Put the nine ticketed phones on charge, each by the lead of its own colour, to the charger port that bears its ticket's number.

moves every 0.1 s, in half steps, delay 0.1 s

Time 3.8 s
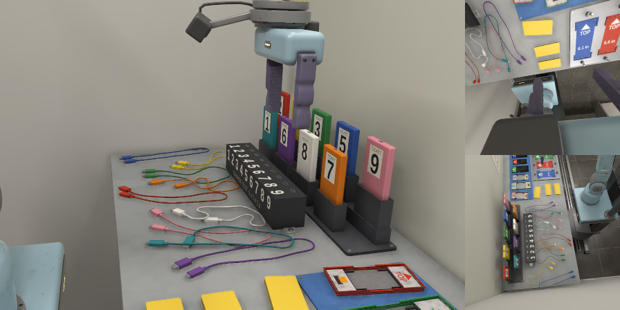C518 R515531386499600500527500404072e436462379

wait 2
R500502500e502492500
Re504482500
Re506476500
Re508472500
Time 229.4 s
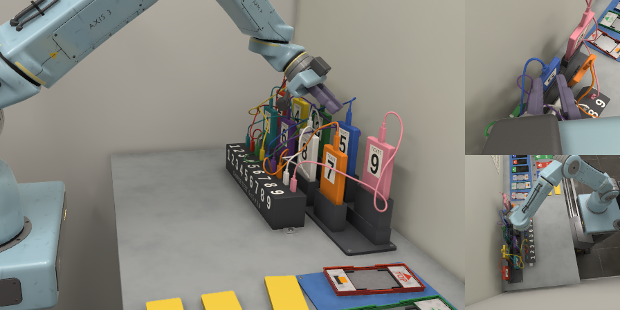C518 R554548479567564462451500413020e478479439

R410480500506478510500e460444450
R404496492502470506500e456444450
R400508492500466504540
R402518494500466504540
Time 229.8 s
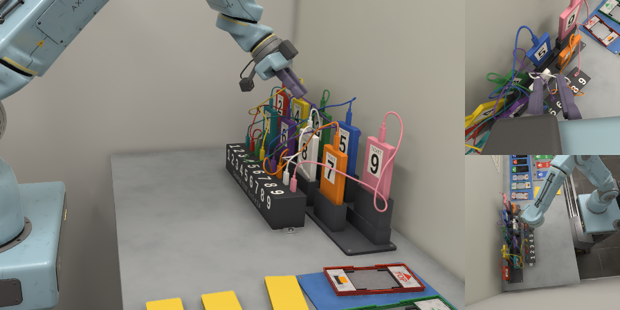C518 R535543480566571475465500406020e469467430

R402522496502466504540
R402522498500466502539
R402524498500466502500
R402524500500466504500e466476482
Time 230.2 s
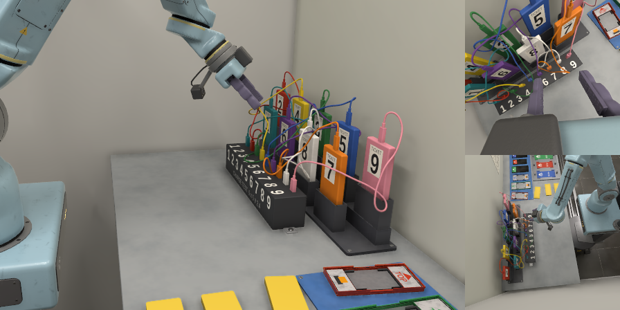C518 R514547479569572493490500400060e458458424

R402522498500466504500e468480484
R408520498500468502500
R414520498500472502500
R436516500498478502500
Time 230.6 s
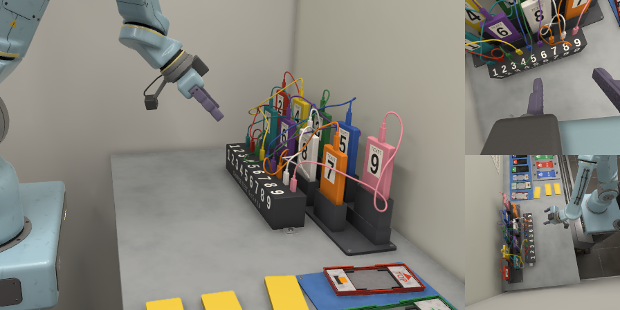C518 R492552479567573511516500401072e450453421

R458510500498486502500
R480504500500492502500
R492502500
hold
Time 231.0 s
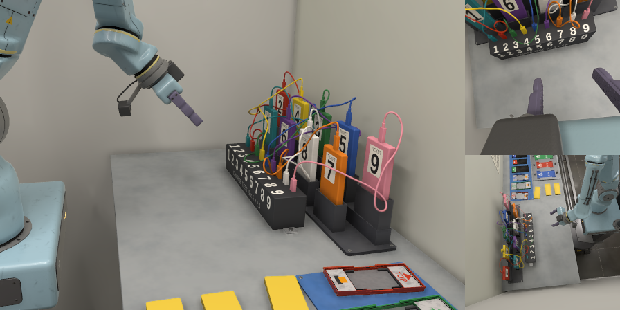C518 R482554479565574518528500404072e447451421

hold
hold
hold
hold
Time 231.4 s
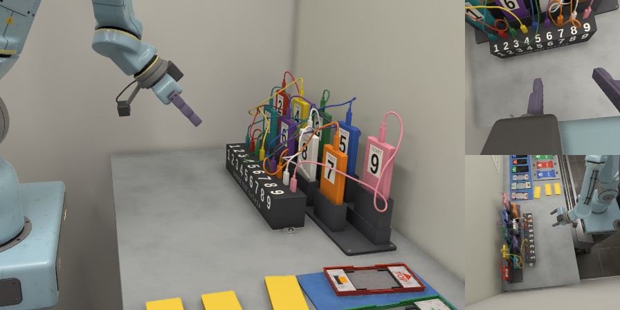C518 R482555479564574519528500404072e447451421

hold
hold
hold
hold
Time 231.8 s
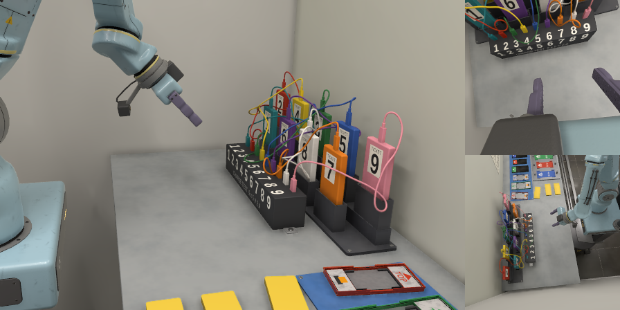C518 R482555479564574519528500404072e447451421

hold
hold
hold
hold
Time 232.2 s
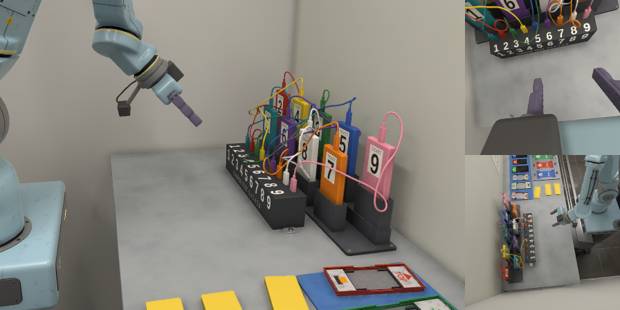C518 R482555479564574519528500404072e447451421

done
